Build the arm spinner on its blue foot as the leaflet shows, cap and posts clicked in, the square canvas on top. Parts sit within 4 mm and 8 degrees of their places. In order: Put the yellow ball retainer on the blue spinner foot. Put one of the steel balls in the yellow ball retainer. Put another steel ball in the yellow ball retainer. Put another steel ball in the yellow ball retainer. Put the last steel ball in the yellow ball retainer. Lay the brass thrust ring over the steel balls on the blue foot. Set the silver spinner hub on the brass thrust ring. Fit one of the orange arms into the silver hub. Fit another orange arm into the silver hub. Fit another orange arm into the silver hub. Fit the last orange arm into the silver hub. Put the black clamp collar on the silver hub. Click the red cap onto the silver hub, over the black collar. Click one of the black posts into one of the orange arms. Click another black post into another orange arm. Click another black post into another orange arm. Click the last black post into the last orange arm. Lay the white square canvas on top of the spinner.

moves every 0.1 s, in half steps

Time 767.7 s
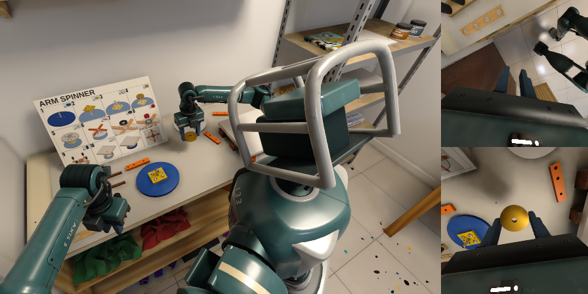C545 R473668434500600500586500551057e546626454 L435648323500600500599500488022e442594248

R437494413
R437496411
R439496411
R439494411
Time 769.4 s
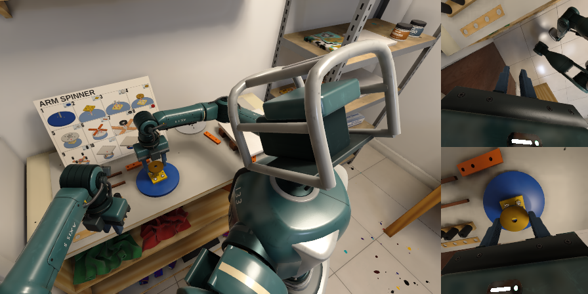C545 R445672396500600500586500551057e509628433 L435648323500600500599500488022e442594248

R496518501
R500516500
R500520500
R500524500
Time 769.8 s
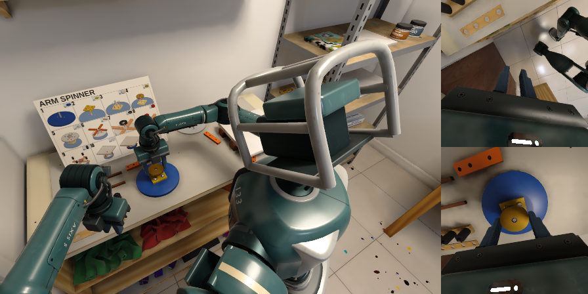C545 R445676396499600500586501551057e510630433 L435648323500600500599500488022e442594248

R500524500
R500522500
R500520500
R500514500
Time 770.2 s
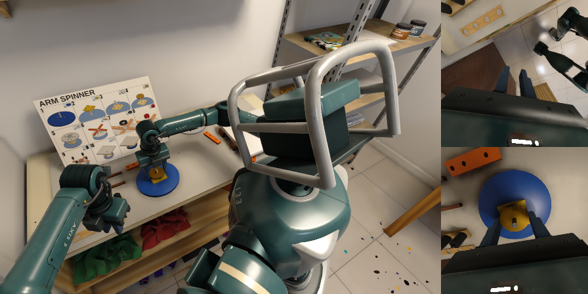C545 R445681396499600500586501551057e510633432 L435648323500600500599500488022e442594248

R500508500
hold
hold
hold
R500502500500500500513
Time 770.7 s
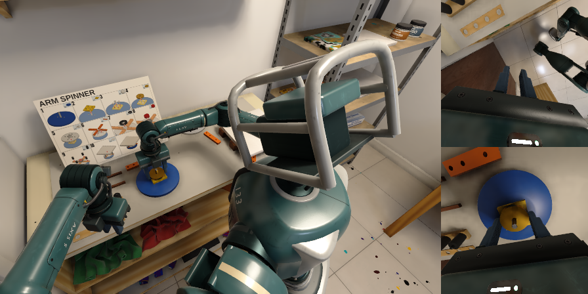C545 R445682396499600500586501551057e510633432 L435648323500600500599500488022e442594248

hold
hold
hold
R500490500
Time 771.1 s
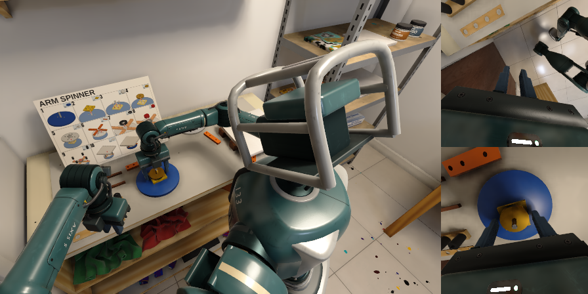C545 R445682396499600500586501551070e510633432 L435648323500600500599500488022e442594248

R500476502
R504458512500504500476
R507442529500510500500
R513446555500520500500
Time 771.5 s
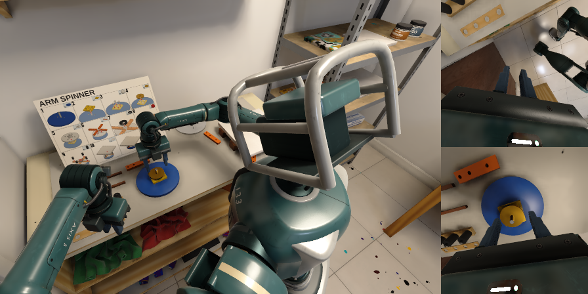C545 R446672400499600500588501547055e511629434 L435648323500600500599500488022e442594248

R519468580500530500500
R523490600500536500500
R524498606500538500500
R526500605500538500500
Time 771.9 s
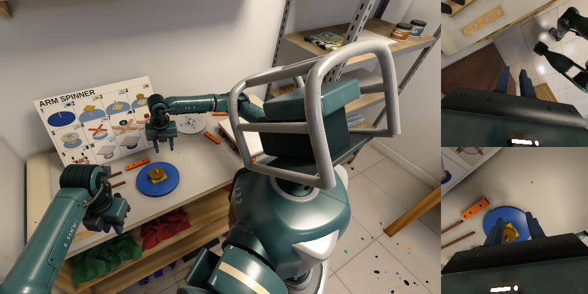C545 R451670420499600500597501523046e520627442 L435648323500600500599500488022e442594248

R525500603500538498500
R525502603500538498500
R523502604500540500500
R524500606500540500500
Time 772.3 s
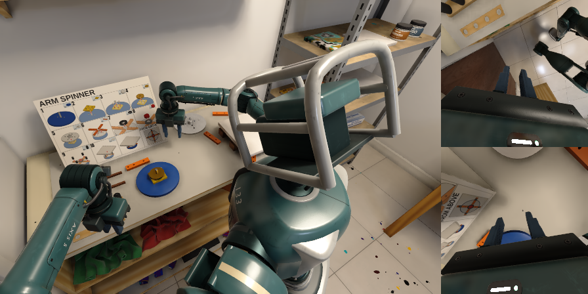C545 R456670442499600499600500494046e529627448 L435648323500600500599500488022e442594248

R526498605500538500500
R526498605502538500500
R524500606502538500500
R524500606502538500500
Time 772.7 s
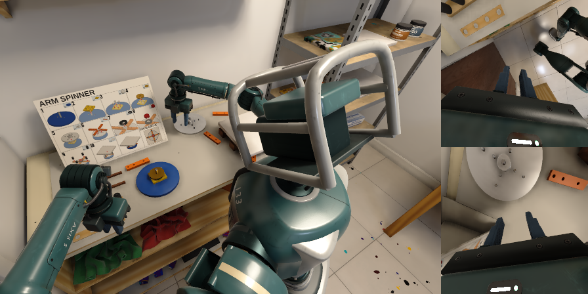C545 R462670464500600499594500467046e534626450 L435648323500600500599500488022e442594248

R526500605502538500500
R522508596500534500500
R517524580500530500500
R511534555502520500500
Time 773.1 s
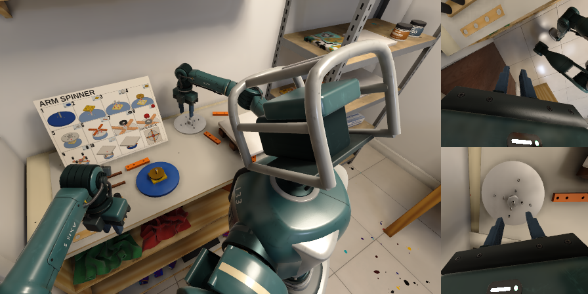C545 R466672481500600499585499448046e534625450 L435648323500600500599500488022e442594248

R507536527502510500500
R501526508
hold
R500504500
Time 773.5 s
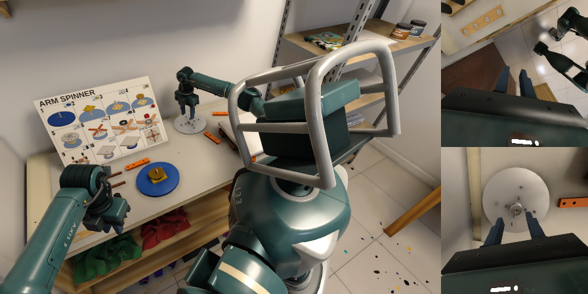C545 R467677484500600500583500444046e533626450 L435648323500600500599500488022e442594248

hold
hold
hold
R502502500500492500500
R504506501500482500500
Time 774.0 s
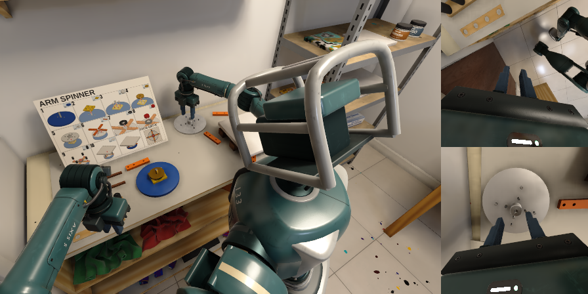C545 R467678484500600500584500445046e533627450 L435648323500600500599500488022e442594248

R504510501500472500500
R506512501500468500500
R506516501500468500500
R507522503500470500500
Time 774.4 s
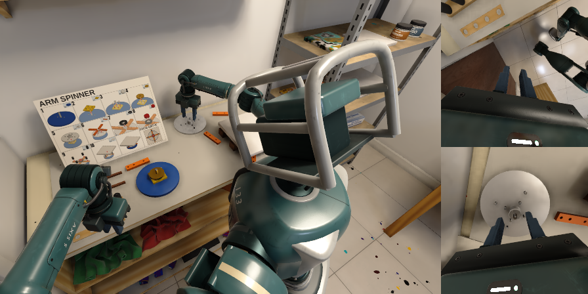C545 R468680485500600500593500464046e535628450 L435648323500600500599500488022e442594248

R504528501500478500500
R502530500500488500500
R500526500
R500520500
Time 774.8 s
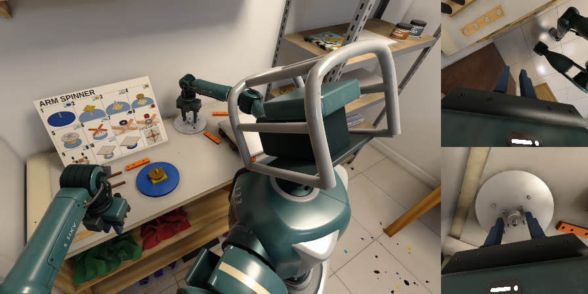C545 R469686485500600500597500475046e535630450 L435648323500600500599500488022e442594248

R500512500
hold
hold
R500500500500500500473
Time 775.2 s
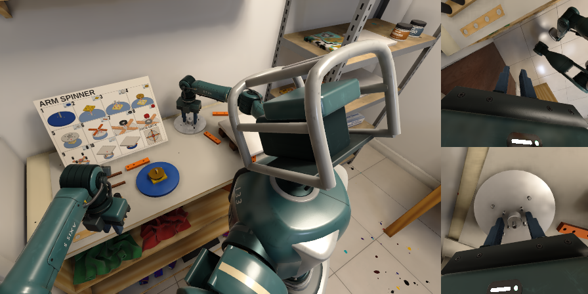C545 R469687485500600500597500475046e535631450 L435648323500600500599500488022e442594248

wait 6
R500500500500500500490
hold
hold
hold
hold
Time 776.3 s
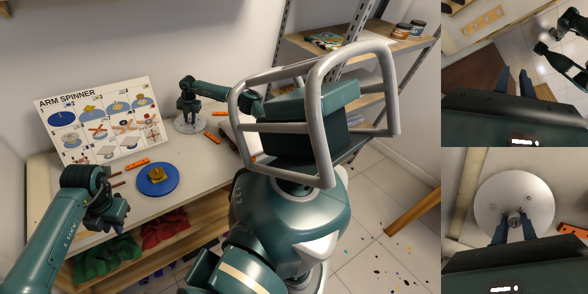C545 R469687485500600500597500475027e535631450 L435648323500600500599500488022e442594248

R500484500
R500466500
R498438500
R499418492
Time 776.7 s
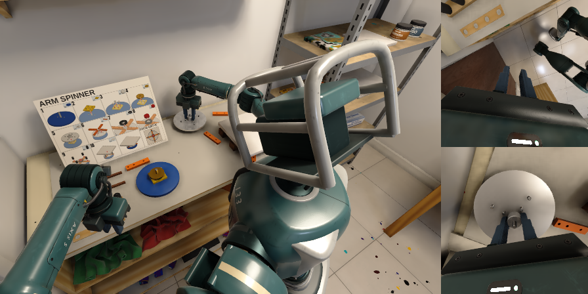C545 R469679485500600500597500475027e535628450 L435648323500600500599500488022e442594248

R496414466
R494428438
R492458412500498500500
R491484396e517502505
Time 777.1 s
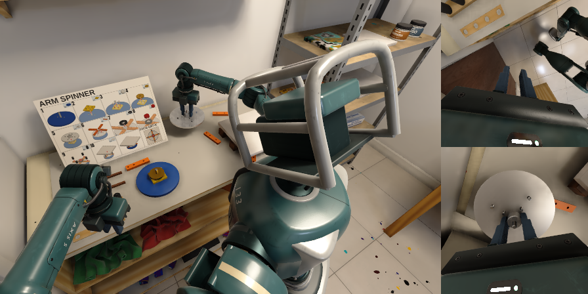C545 R467668471500600500597500475027e539624452 L435648323500600500599500488022e442594248

R492498390498498500500e511502504
R492498390498498500500
R492498388
R488496389500496500500
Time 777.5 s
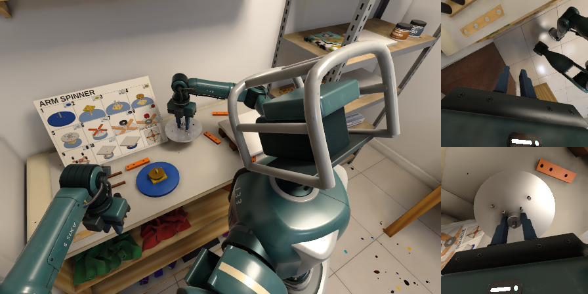C545 R465668448500600500597500476027e540625452 L435648323500600500599500488022e443594248

R484496389
R480496390
R474494393498498498500
R469492396
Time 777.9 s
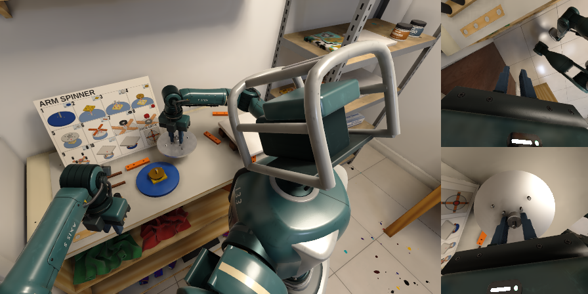C545 R460667426500600500598500478027e532626449 L435648323500600500599500488022e443594248

R461490397500496500500
R457490400
R451488403
R452490407498498500500
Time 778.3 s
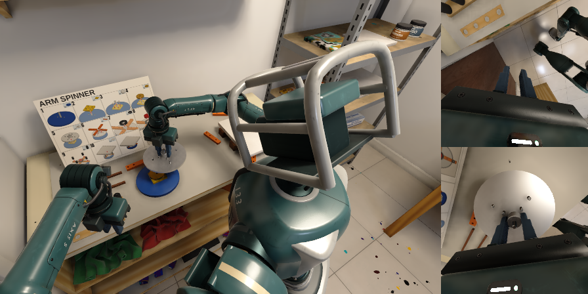C545 R451665405500600500598500480027e518626440 L435648323500600500599500488022e443594248

R456496416
R464506431500498502500
R477514459
R491520483
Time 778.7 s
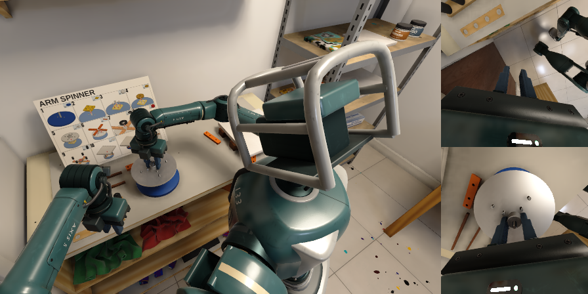C545 R444668393500600500598500481027e508626431 L435648323500600500599500488022e443594248

R500514498
hold
R500498500
hold
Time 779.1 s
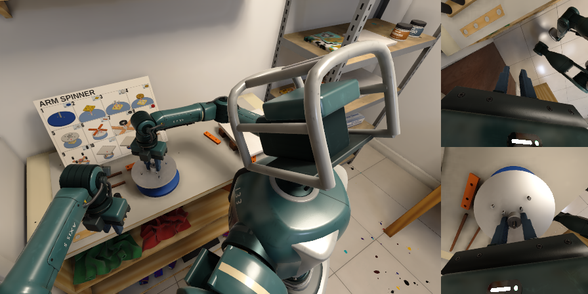C545 R444669393500600500598500481027e508627431 L435648323500600500599500488022e443594248

R500498502
R502498510
R505502515500500498500
R504508513
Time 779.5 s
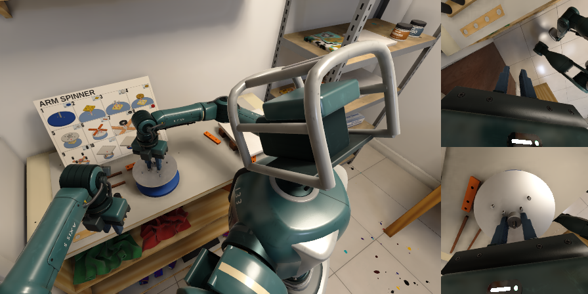C545 R445670395501600500598499481027e508628432 L435648323500600500599500488022e443594248

R501512506
R500512500
R500514500
R500516500
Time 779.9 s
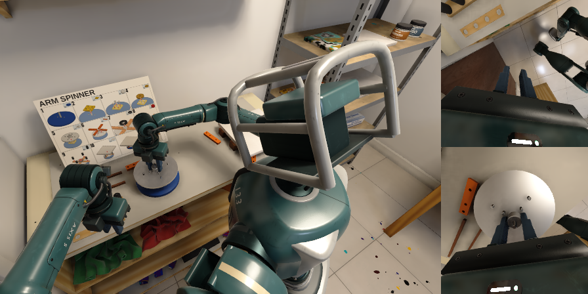C545 R445674396501600500598499481027e509629432 L435648323500600500599500488022e443594248

R500516500
R500514500
R500510500
hold
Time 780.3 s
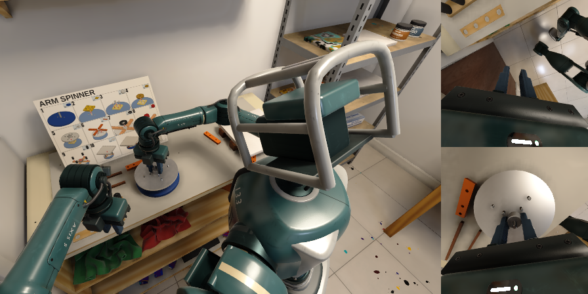C545 R445677396501600500598499481027e509631432 L435648323500600500599500488022e443594248

hold
R502504500500500500513
hold
hold
R500500500
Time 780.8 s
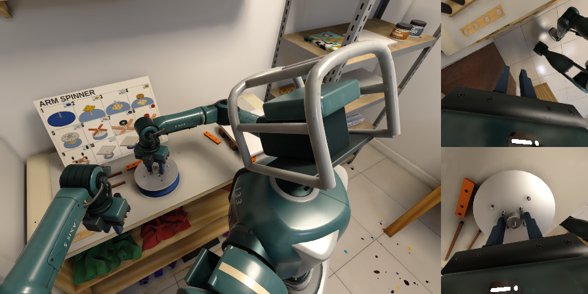C545 R445677396500600500598500481040e509631432 L435648323500600500599500488022e443594248

R500498500
R500484498
R502472502500498500500
R513464518500492500500
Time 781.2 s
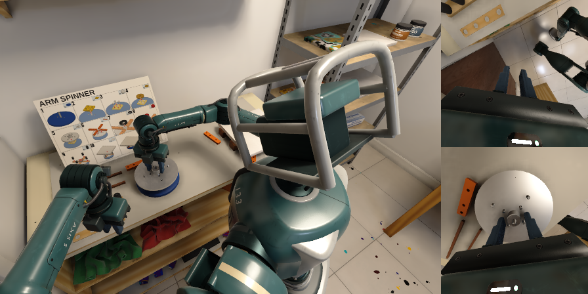C545 R445675395501600500598499481040e509630432 L435648323500600500599500488022e443594248

R527468538500484500500
R545486562500474500500
R557504576500468500500
R563512585500464500500
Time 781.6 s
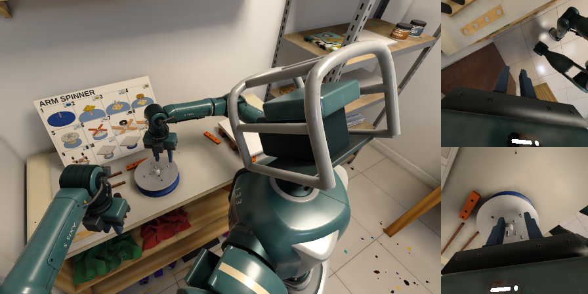C545 R453671407500600500600500498040e519628441 L435648323500600500599500488022e443594248

R563514585500464500500
R563514585500464498500
R563514585500464498500
R563514585500464500500
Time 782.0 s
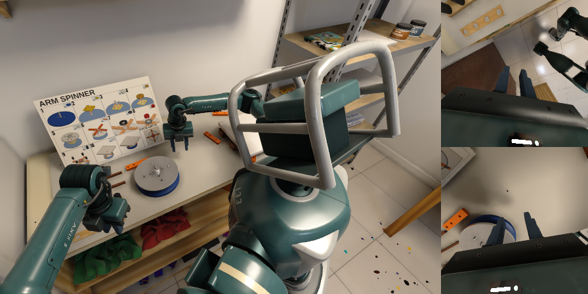C545 R466674425500600500597500524040e536629451 L435648323500600500599500488022e443594248

R563514585500464500500
R563514585500464500500
R563514585500462498500
R563514585500464500500
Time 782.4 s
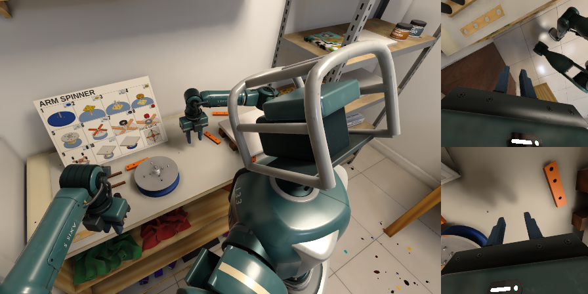C545 R478676440500600500589500546040e553629455 L435648323500600500599500488022e443594248

R560514583500464500500
R555512574500468500500
R545510563500472500500
R532508547500480500500
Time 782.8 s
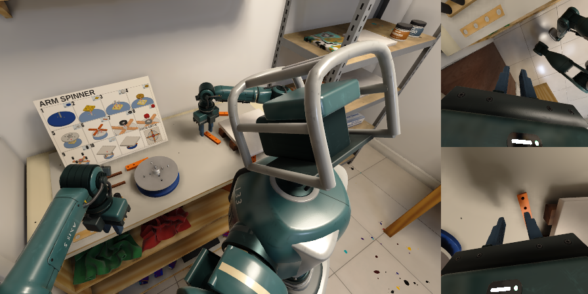C545 R491679458500600500574500567040e566627456 L435648323500600500599500488022e443594248

R521506531500488500500
R512502514
hold
R500500500
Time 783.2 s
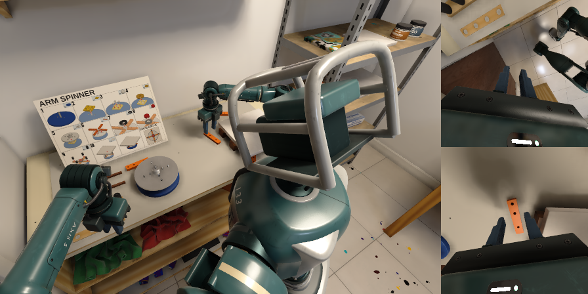C545 R495680462500600500570501571040e570627456 L435648323500600500599500488022e443594248

hold
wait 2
R500514500500498500500
R500528500
R500538500
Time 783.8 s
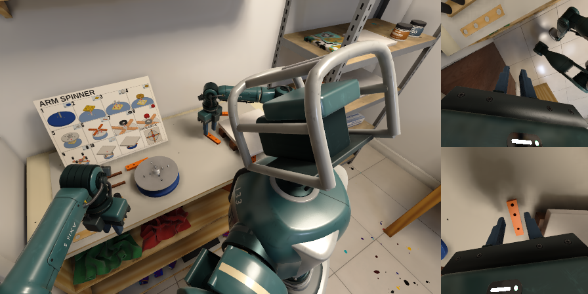C545 R495682462500600500570500572040e569628456 L435648323500600500599500488022e443594248

R500536500
R500532500
R500524500
hold
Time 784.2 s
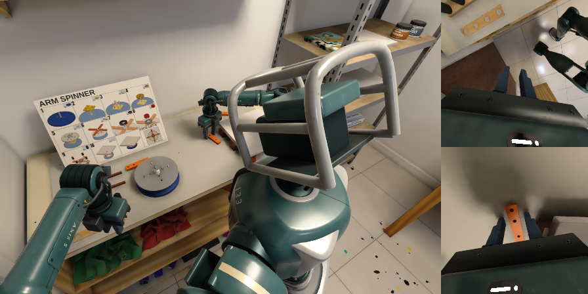C545 R495689462500600500570500572040e569630456 L435648323500600500599500488022e443594248

hold
R500500500
R500500500500500500473
hold
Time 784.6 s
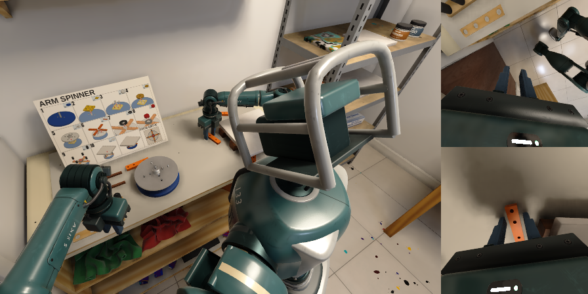C545 R494690462500600500569500572032e569630456 L435648323500600500599500488022e443594248

hold
hold
hold
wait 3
R500484500
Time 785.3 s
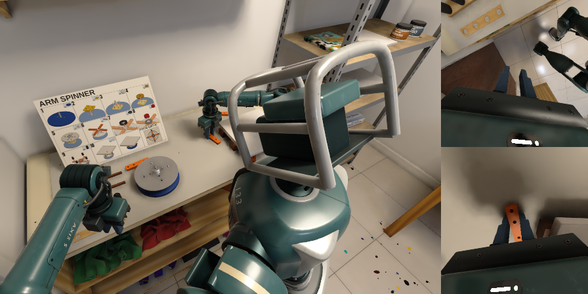C545 R494690462500600500569500572021e569630456 L435648323500600500599500488022e443594248

R500466498e500484502
R504446489
R512436474500502500500
R515452443500504500500
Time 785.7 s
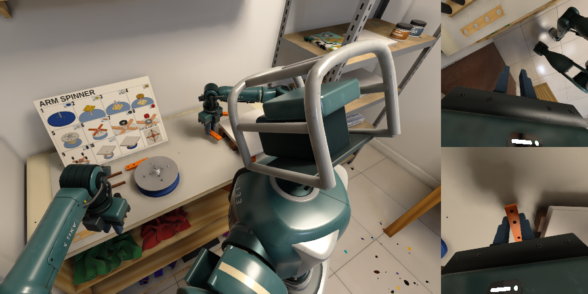C545 R495680460499600500570500572021e571626456 L435648323500600500599500488022e442594248

R510476413500506498500
R488490401500508498500
R461490401500508498500
R444488406498508500500
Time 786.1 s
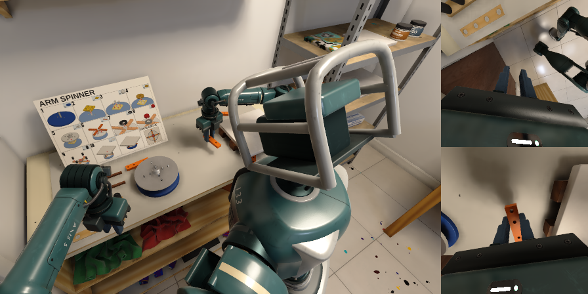C545 R493676441500600500573500568021e566627456 L436648323500600500599500488022e442594248

R436486409498508500500e412504494
R435486412500506500500
R433488414500506500500
R433488414500508500500
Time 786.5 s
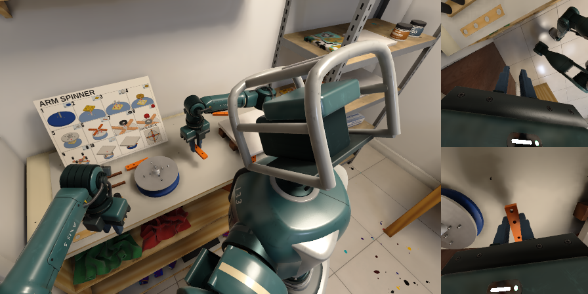C545 R479673422500600500577500564021e546628454 L435648323500600500599500488022e442594248

R433486414500508500500
R433486414500506500500
R433488414500506500500
R433488414500506502500
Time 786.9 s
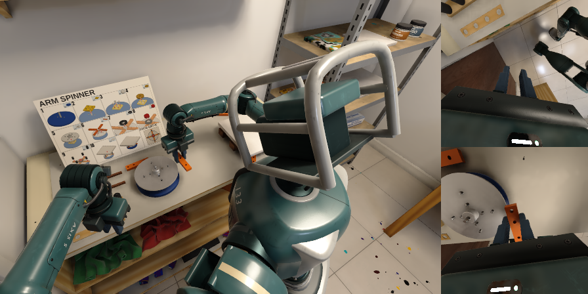C545 R465671404501600500580499560021e526628446 L435648323500600500599500488022e442594248

R435488415500508502500
R443494422
R451504437500506502500
R469516462
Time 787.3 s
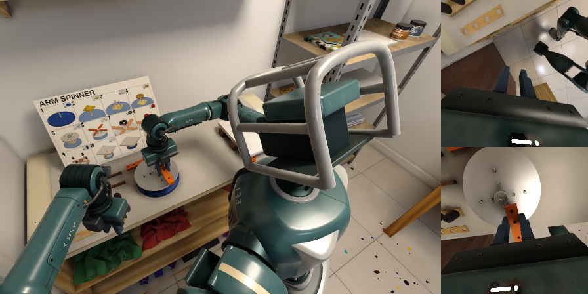C545 R453670388500600500583500556021e511627434 L435648323500600500599500488022e442594248

R487524484
R497518496498500500500
hold
hold
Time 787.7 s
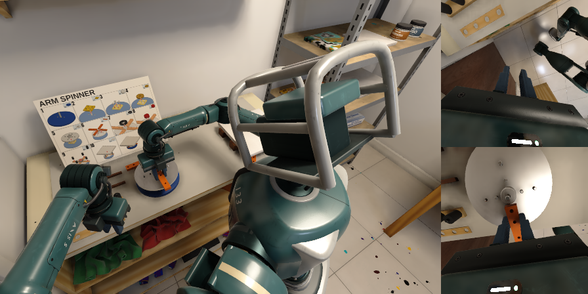C545 R451673386500600500583500556021e509629432 L435648323500600500599500488022e442594248

hold
R502506500
R502514500
R502516500
